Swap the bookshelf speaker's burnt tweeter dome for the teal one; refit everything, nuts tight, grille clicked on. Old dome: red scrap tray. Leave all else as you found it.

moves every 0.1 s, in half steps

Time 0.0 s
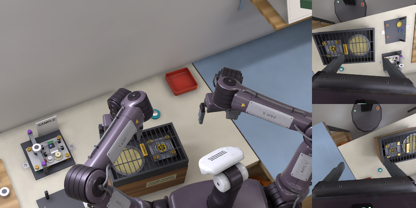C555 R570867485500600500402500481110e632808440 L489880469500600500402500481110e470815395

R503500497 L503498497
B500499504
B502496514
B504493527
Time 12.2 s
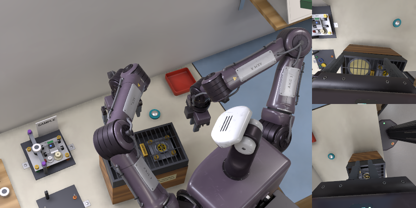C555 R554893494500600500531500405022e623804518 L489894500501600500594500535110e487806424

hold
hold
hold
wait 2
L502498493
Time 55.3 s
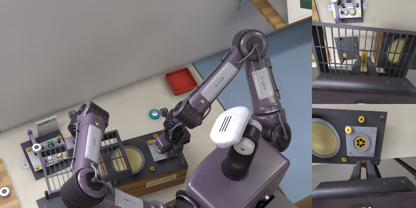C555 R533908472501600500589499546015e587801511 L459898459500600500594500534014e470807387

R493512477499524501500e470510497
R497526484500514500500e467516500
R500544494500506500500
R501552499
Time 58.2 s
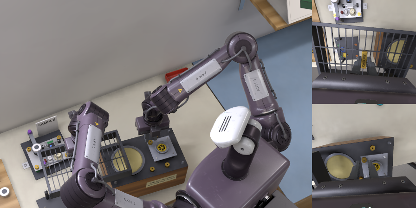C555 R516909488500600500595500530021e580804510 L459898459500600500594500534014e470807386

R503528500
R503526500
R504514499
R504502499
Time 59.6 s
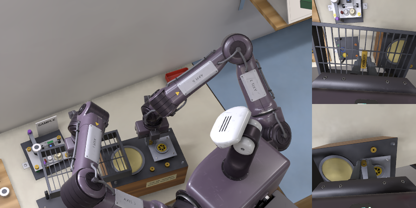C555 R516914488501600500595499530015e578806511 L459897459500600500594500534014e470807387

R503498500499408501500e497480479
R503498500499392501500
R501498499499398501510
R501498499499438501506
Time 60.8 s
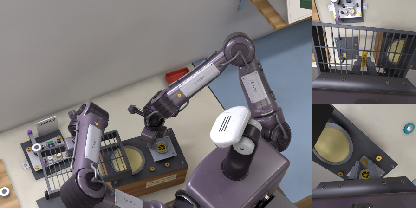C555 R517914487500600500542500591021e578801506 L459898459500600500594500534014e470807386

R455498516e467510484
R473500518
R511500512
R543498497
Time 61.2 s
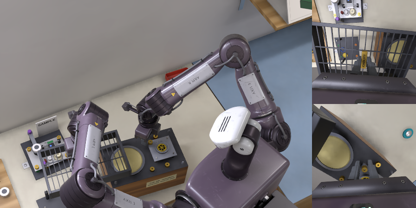C555 R513914490501600500542500591021e576802505 L459898459500600500594500534014e470807387

R555496483
R534498478
R500498482
R463498501
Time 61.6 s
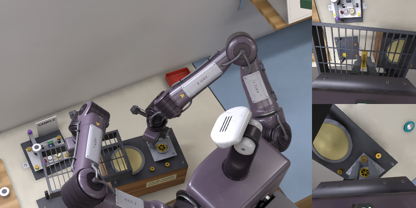C555 R518914486500600500542500591021e579801506 L460897459500600500594500534014e470807386

R445500519
R469500519
R512500513
R546498497e526488509
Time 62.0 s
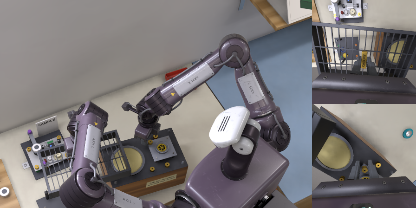C555 R512914490501600500542500591021e576802506 L459898459500600500594500534014e470807387

R555496481
R534496478
R498498483
R462500502
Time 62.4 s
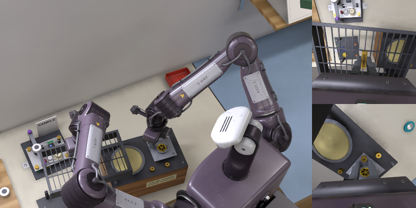C555 R518914486500600500542500591021e579800506 L460897459500600500594500534014e470807386

R446500521
R470500521
R513502512
R546498497
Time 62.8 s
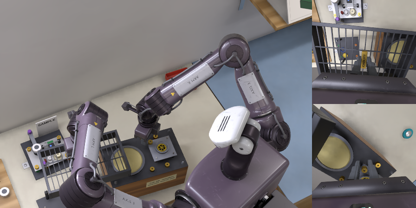C555 R512915491501600500542500591021e576802506 L458898459500600500594500534014e470807387

R555496481
R534496478
R498496483e484498488
R462500502e466506482
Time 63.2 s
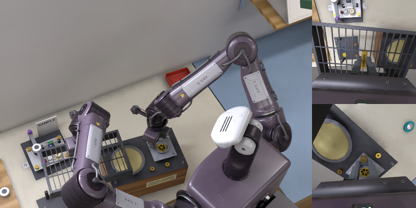C555 R518914486500600500542500591021e579800506 L460897459500600500594500534014e470807386

R444500521
R470500521
R513502512
R547498496
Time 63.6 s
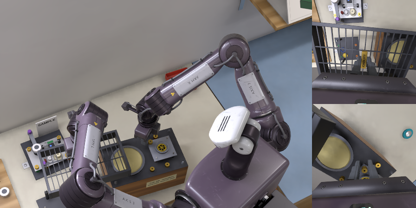C555 R512914491501600500542500591021e576802505 L458898459500600500594500534014e470807387

R555496481
R534496478
R498496483
R462500502
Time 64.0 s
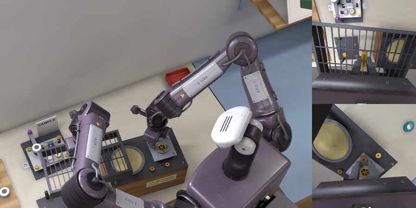C555 R518914486500600500542500591021e579800506 L460897459500600500594500534014e470807386

R444502521
R472502520
R513500512e511498503
R534496502e520492504
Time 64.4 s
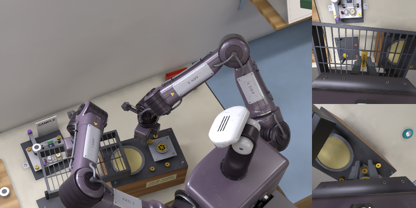C555 R512915491501600500542500591021e576802505 L458898459500600500594500534014e470807387

R533496492
R519498491
R502500493500508500500
R498500494500546500500
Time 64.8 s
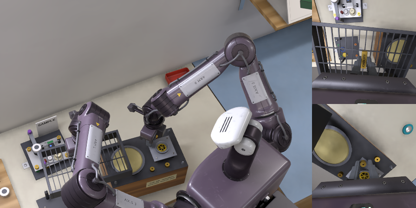C555 R516914489500600500544500590021e578801506 L460897459500600500594500534014e470807387

R500500497500580500500
R503500500500558500500
R506498500500520500500
hold
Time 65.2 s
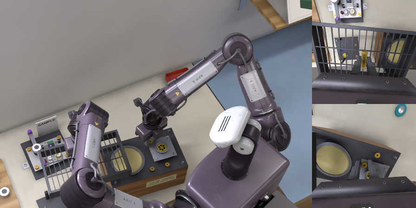C555 R516914489500600500575500566021e578804509 L459898459500600500594500534014e470807386

R503498497500500500479
hold
R503500500
hold
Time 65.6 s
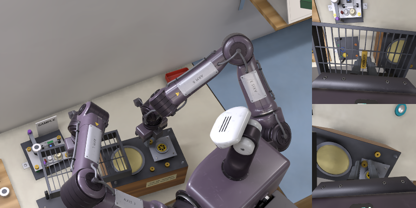C555 R515914488501600500575500566021e578804509 L459898459500600500594500534014e470807386

hold
hold
hold
R503494497
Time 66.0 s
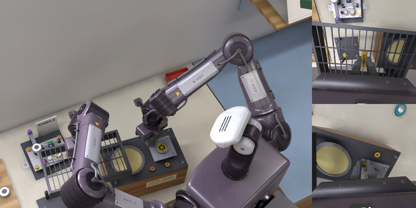C555 R516914489500600500575500566014e578804509 L459898459500600500594500534014e470807386

R503490497
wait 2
R504498499
hold
R504496499
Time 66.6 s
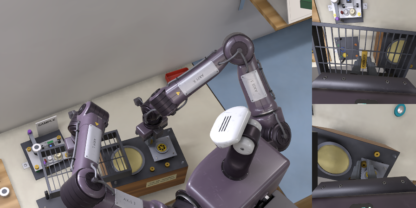C555 R516913488500600500575500566014e578804509 L459898459500600500594500534014e470807386

R504488499
R500478500e503488492
R485474508500498500500
R471478518
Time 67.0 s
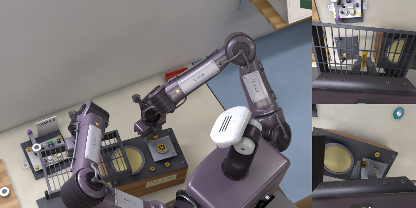C555 R513909490500600500574500567014e579801507 L459897459500600500594500534014e470807386

R465498521
R466522519501498501500
R481544512
R498554504
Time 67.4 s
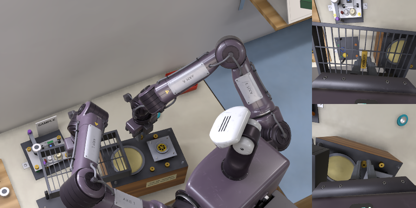C555 R507915493501600500574499568014e573805506 L459898459500600500594500534014e470807387

R504544499
R506526498499500501511
R504510499
hold
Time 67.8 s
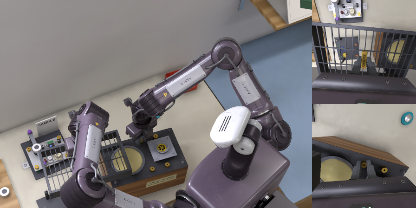C555 R507921493500600500574500567014e570809508 L459897459500600500594500534014e470807386

hold
hold
hold
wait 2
R504486499
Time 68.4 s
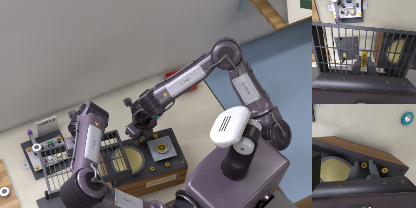C555 R507921493500600500574500568025e570809508 L459898459500600500594500534014e470807386

R504472499
R506454500e512476487
R507442499500502500500
R519452491500510500500
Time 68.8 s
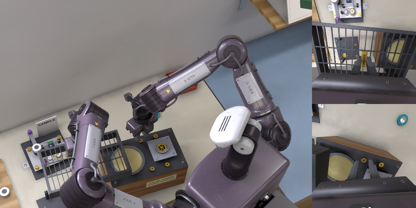C555 R507912493500600500574500567025e574804506 L459898459500600500594500534014e470807386

R536472484500518500530
R549488477500526500500
R555494475500530500500
R560498474500532500500
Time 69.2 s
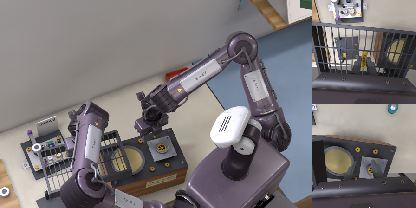C555 R516908488500600500585500552045e582802509 L459898459500600500594500534014e470807387

R557500474500530500500
R545500479500524500500
R531500486500516500500e511498503
R515498492
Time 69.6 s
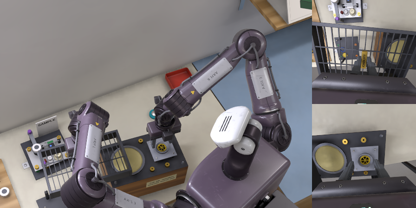C555 R526908484499600500594500535055e587802512 L459897459500600500594500534014e470807387

R506498498
hold
hold
R504514499
